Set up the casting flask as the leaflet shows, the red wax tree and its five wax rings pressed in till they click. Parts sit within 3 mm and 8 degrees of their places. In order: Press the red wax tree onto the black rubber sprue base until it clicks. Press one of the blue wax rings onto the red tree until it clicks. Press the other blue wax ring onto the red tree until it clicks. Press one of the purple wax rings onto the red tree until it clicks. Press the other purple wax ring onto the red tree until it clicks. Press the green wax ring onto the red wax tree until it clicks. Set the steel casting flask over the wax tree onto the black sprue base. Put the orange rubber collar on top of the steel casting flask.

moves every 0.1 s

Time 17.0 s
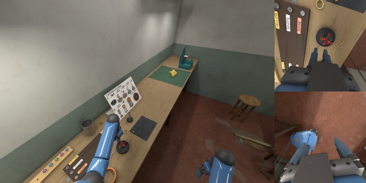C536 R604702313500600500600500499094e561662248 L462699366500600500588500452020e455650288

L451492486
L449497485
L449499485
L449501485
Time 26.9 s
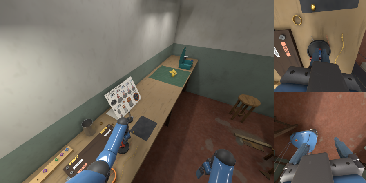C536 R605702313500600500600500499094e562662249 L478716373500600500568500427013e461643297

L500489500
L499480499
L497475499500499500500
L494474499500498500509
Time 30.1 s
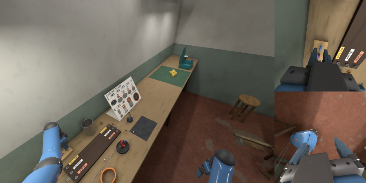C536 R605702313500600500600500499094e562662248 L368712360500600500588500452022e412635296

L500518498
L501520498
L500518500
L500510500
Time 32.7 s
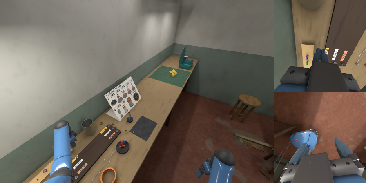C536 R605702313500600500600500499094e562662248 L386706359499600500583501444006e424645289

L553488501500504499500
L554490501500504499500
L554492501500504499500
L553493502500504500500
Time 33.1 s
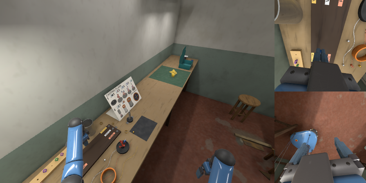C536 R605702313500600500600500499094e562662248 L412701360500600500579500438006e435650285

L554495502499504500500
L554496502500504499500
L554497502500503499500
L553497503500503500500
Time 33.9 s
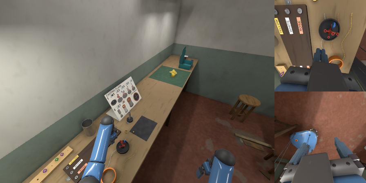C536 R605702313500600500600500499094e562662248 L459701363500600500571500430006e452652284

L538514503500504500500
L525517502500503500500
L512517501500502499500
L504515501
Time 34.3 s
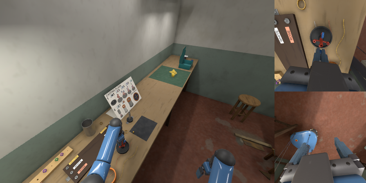C536 R604702313500600500600500499094e561662248 L468708364500600499568500427006e456651286

L500509500501501500500
hold
hold
hold
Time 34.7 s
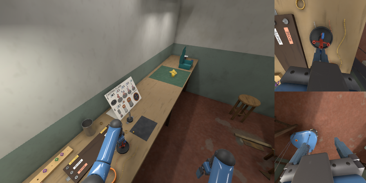C536 R605702313500600500600500499094e562662248 L469710364500600500568500427006e456651285

L500501500
L500506501
L500510501
L500509500
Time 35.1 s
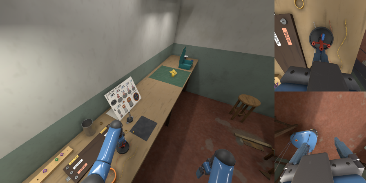C536 R605702313500600500600500499094e562662248 L469712364500600500568500427006e456651286

L500506500
L500506500
L501506500
L500506500
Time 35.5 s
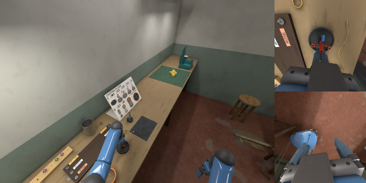C536 R605702313500600500600500499094e562662248 L469715365500600500568500427006e456651286

L500506500
L500508499
L500510499
L500512499499500499500
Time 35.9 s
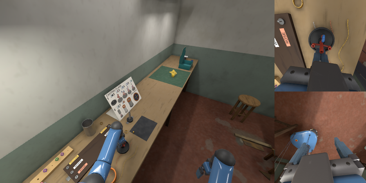C536 R605702314500600500600500499094e561662249 L469716366499600501568501427006e456651287

hold
hold
L500502501
L500502500499500500510
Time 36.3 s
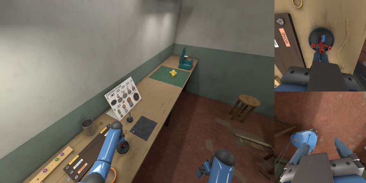C536 R604702314500600500600500499094e562662249 L469715365500600500568500427006e456650287

L500502499500500500507
hold
hold
L500499500
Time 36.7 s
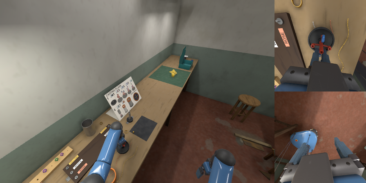C536 R605702313500600500600500499094e562662248 L469716364500600500568500427013e456651286

L500490500
L500481500
L498478499500499500500
L493479497499498500509
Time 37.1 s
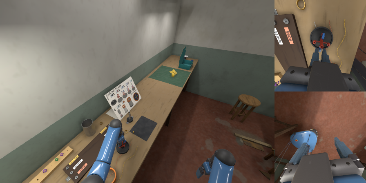C536 R605702313500600500600500499094e562662248 L468708364500600500569500427013e456651285

L481480494499498500500
L469482490500497500500
L459487486500497500500
L452491484500497500500
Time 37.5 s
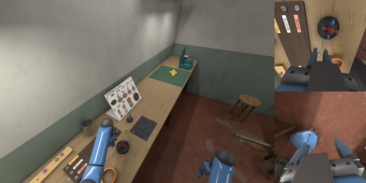C536 R604702313500600500600500499094e561662248 L456702360500600500571500430022e451653281

L448495482500497500500
L448498482500497500500
L449499483499497500500
L449500483499497501500
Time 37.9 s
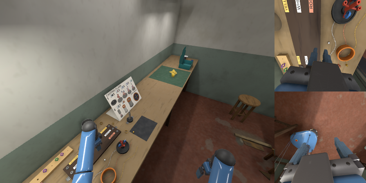C536 R605702313500600500600500499094e562662248 L431700352501600500575499434022e445656275

L449501483500497501500
L449502483500496501500
L448501483500495501500
L448500483500495500500
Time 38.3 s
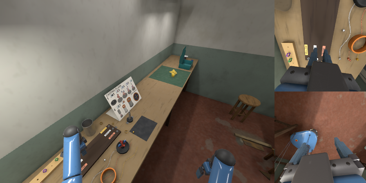C536 R605702313500600500600500499094e562662248 L411701345500600500578500438022e439657271

L449500484500495500500
L449500484500496501500
L448500484499496501500
L448500484499496501500
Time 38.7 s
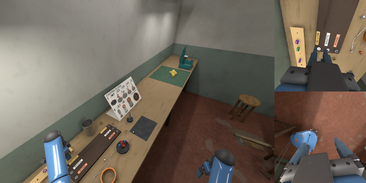C536 R605702313500600500600500499094e562662248 L388701337501600500582499443022e431655271

L449501484500497501500
L449503483500498500500
L449505483500497500500
L450508484500497501500
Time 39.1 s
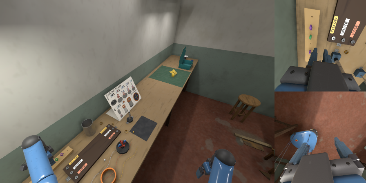C536 R605702313500600500600500499094e562662248 L363703329501600500585499448022e420652273

L455515485500497501500
L462521487500497501500
L477522493500497501500
L491519497
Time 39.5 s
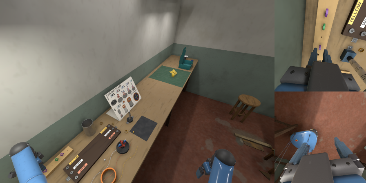C536 R605702313500600500600500499094e562662248 L350711324501600499587499451022e411647274

L499511500
hold
hold
hold
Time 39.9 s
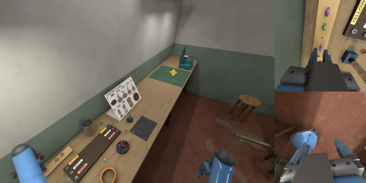C536 R604702313500600500600500499094e561662248 L349713324500600499587500451022e410647274

L500509499
L500517499501499500500
L500519499
L500516500
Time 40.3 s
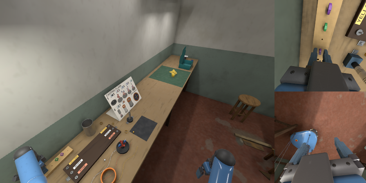C536 R605702313500600500600500499094e562662248 L349719324500600500588500452022e410647274

L500509500
hold
L500499500500500500500
L500499500500500500478
hold
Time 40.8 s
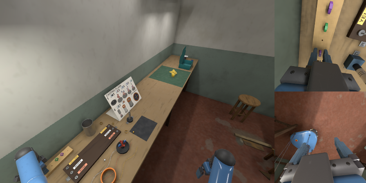C536 R605702313500600500600500499094e562662248 L349722324500600500588500452020e410646275

hold
hold
hold
hold
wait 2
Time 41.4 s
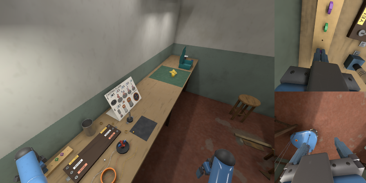C536 R605702313500600500600500499094e562662248 L349722324500600500588500452006e410646275

L500491500
L501482500500501500500
L509476503500502500500
L519475506500503499500
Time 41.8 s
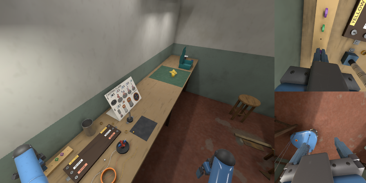C536 R605702313500600500600500499094e562662248 L352714325500600500587501450006e412648274

L531477512499503499500
L542480516499503500500
L548485519500504500500
L549489519500503499500
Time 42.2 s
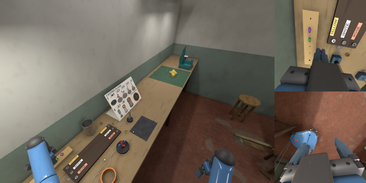C536 R604702313500600500600500499094e562662248 L370706332500600500584500446006e421652273

L549491519500503499500
L550492519500503500500
L550493520500503500500
L549493520500504499500
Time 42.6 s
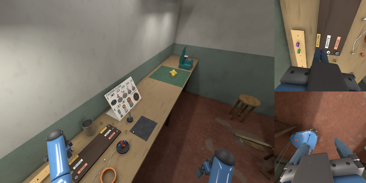C536 R605702313500600500600500499094e562662248 L392702341499600500581500442006e431655273

L549493521500504499500
L550493520500504499500
L549493520500504499500
L549493520500504500500
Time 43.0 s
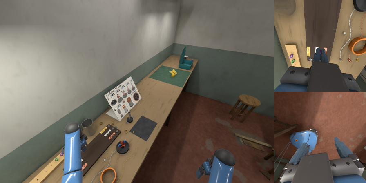C536 R605702313500600500600500499094e562662248 L410699349500600500578500438006e437655275

L549493521500504500500
L549493521501503499500
L549493520501503499500
L550494519500503500500
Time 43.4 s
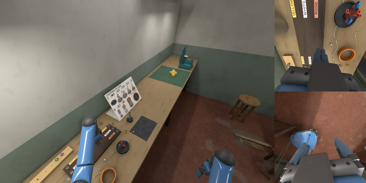C536 R605702313500600500600500499094e562662248 L432697358500600500575500434006e444653281

L550495520500503500500
L549497520500503499500
L549499520500503499500
L548503520500503499500
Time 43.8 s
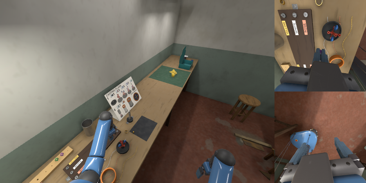C536 R605702313500600500600500499094e562662248 L457696368500600499571500430006e451649289

L542510517501503500500
L533516513501503500500
L519518507
L507517503500502499500
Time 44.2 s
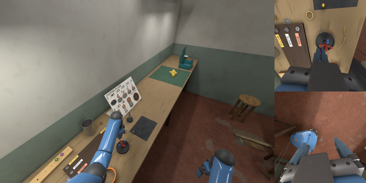C536 R604702313500600500600500499094e561662248 L469702373500600500569500427006e457645294

L501511500
hold
hold
hold
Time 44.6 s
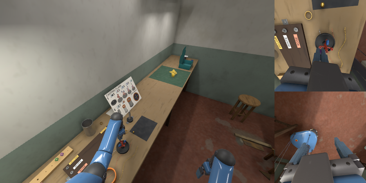C536 R605702313500600500600500499094e562662248 L469704373500600500568499427006e457645295

L500501500
L499507500
L499512500
L499510499501499501500
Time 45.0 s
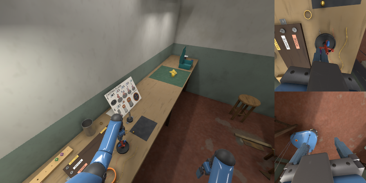C536 R605702313500600500600500499094e562662248 L469708373500600500568500427006e457645295

L500506500
L500505500500500500500
L500506499
L500506500
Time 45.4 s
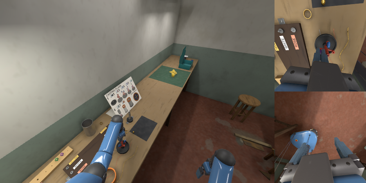C536 R604702313500600500600500499094e561662248 L469710374500600500568500427006e457645295

L500507500
L500509500
L500511499
L499511500
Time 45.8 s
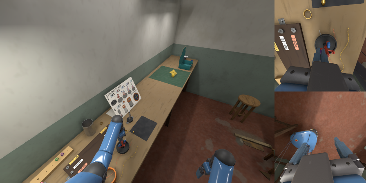C536 R604702314500600500600500499094e561662249 L469710375500600501568501427006e457645296

L499512500
hold
hold
L500501501
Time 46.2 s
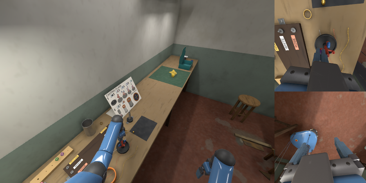C536 R604702314500600500600500499094e561662250 L469710375500600501568501427006e457645297

L500500500499500500510
L500499500500500500507
hold
hold
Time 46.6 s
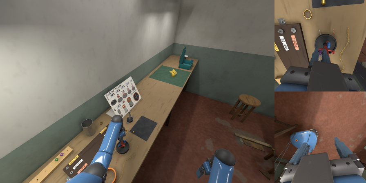C536 R605702313500600500600500499094e562662248 L469710373500600500568500427015e457645294

L500498499
L500490500
L499481500
L496478499500499500500
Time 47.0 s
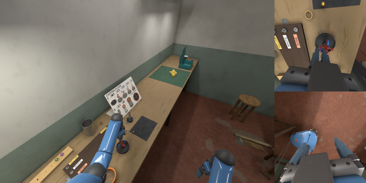C536 R605702313500600500600500499094e562662248 L469704373500600501569501427013e457646294

L490479497499497500509
L476482494499496500500
L463487491500496500500
L453493488500496500500
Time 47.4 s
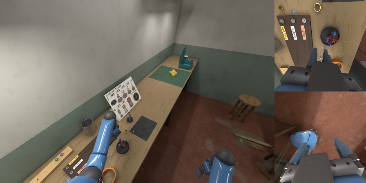C536 R604702313500600500600500499094e561662248 L456698370500600500573500431022e453647292

L447498486500496500500
L445500486500497500500
L446501487500497500500
L446501487500497500500
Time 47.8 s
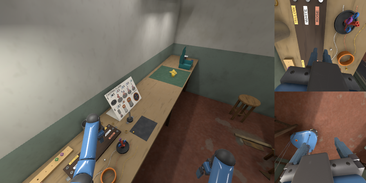C536 R605702313500600500600500499094e562662248 L433698364501600500576500435022e445651286

L446502487500497501500
L446501487500497501500
L446501487500497500500
L446501487500497500500
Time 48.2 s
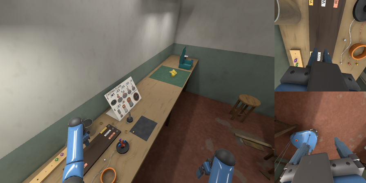C536 R605702313500600500600500499094e562662248 L409698358501600500579500439022e436651284

L445502488500496501500
L446504489500496501500
L446505489500497501500
L446508490500496500500
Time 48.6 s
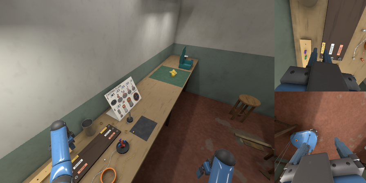C536 R605702313500600500600500499094e562662248 L388700354500600500582500442022e426649284

L447511492500495500500
L451517494500495501500
L458522495500495501500
L474522497500495501500
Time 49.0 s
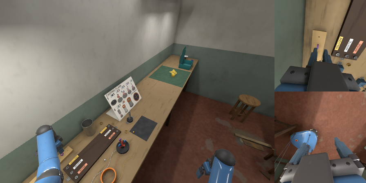C536 R605702313500600500600500499094e562662248 L365709350500600500586500450022e415642287

L489519499500496501500
L498511500
hold
hold
